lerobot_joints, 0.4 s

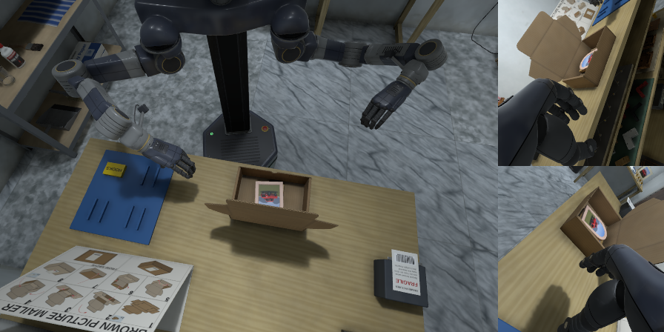R joints 70 93 -77 103 -65 68 132, 448 -207 929, 19 -3 -98, 22 98 1, 88, tips 15 -3 125, 21 99 126, 4 99 126, -13 101 122, -28 100 105. L joints 94 71 -48 81 114 -105 -70, 358 462 961, 28 -14 -95, -45 86 -25, 36, tips 15 -21 124, 21 -72 126, 4 -72 125, -13 -73 121, -27 -75 109. Torso joints 441. Base. Camera 782 19 1668, -39 2 -92, 10 99 -2
{"right_j1.pos": 69.7, "right_j2.pos": 93.5, "right_j3.pos": -76.8, "right_j4.pos": 103.3, "right_j5.pos": -64.7, "right_j6.pos": 67.6, "right_j7.pos": 131.8, "right_grip.pos": 91, "right_thumb_x.pos": 15.0, "right_thumb_y.pos": -3.5, "right_thumb_z.pos": 125.4, "right_index_x.pos": 21.2, "right_index_y.pos": 98.7, "right_index_z.pos": 126.5, "right_middle_x.pos": 4.3, "right_middle_y.pos": 99.5, "right_middle_z.pos": 125.6, "right_ring_x.pos": -12.8, "right_ring_y.pos": 100.6, "right_ring_z.pos": 122.0, "right_little_x.pos": -28.2, "right_little_y.pos": 99.5, "right_little_z.pos": 105.0, "left_j1.pos": 93.7, "left_j2.pos": 71.2, "left_j3.pos": -47.6, "left_j4.pos": 80.6, "left_j5.pos": 113.8, "left_j6.pos": -105.5, "left_j7.pos": -70.0, "left_grip.pos": 38, "left_thumb_x.pos": 14.6, "left_thumb_y.pos": -21.0, "left_thumb_z.pos": 124.2, "left_index_x.pos": 20.9, "left_index_y.pos": -72.5, "left_index_z.pos": 125.8, "left_middle_x.pos": 4.2, "left_middle_y.pos": -72.2, "left_middle_z.pos": 125.4, "left_ring_x.pos": -13.0, "left_ring_y.pos": -72.9, "left_ring_z.pos": 121.3, "left_little_x.pos": -27.2, "left_little_y.pos": -75.1, "left_little_z.pos": 108.9, "t1.pos": 440.7, "forward.pos": 0.0, "left.pos": 0.0, "turn_left.pos": 0.0}

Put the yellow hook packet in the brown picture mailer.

{"right_j1.pos": 81.4, "right_j2.pos": 90.3, "right_j3.pos": -74.5, "right_j4.pos": 97.2, "right_j5.pos": -59.5, "right_j6.pos": 79.1, "right_j7.pos": 117.8, "right_grip.pos": 94, "right_thumb_x.pos": 14.9, "right_thumb_y.pos": -6.3, "right_thumb_z.pos": 125.1, "right_index_x.pos": 21.4, "right_index_y.pos": 101.8, "right_index_z.pos": 125.5, "right_middle_x.pos": 4.3, "right_middle_y.pos": 100.2, "right_middle_z.pos": 125.6, "right_ring_x.pos": -12.9, "right_ring_y.pos": 100.4, "right_ring_z.pos": 122.0, "right_little_x.pos": -28.4, "right_little_y.pos": 100.0, "right_little_z.pos": 104.7, "left_j1.pos": 93.6, "left_j2.pos": 71.6, "left_j3.pos": -47.4, "left_j4.pos": 80.4, "left_j5.pos": 114.0, "left_j6.pos": -105.5, "left_j7.pos": -69.7, "left_grip.pos": 38, "left_thumb_x.pos": 14.6, "left_thumb_y.pos": -20.9, "left_thumb_z.pos": 124.2, "left_index_x.pos": 20.9, "left_index_y.pos": -72.5, "left_index_z.pos": 125.7, "left_middle_x.pos": 4.3, "left_middle_y.pos": -72.3, "left_middle_z.pos": 125.3, "left_ring_x.pos": -13.0, "left_ring_y.pos": -72.9, "left_ring_z.pos": 121.2, "left_little_x.pos": -27.3, "left_little_y.pos": -74.6, "left_little_z.pos": 108.9, "t1.pos": 437.7, "forward.pos": 0.0, "left.pos": 0.0, "turn_left.pos": 0.0}
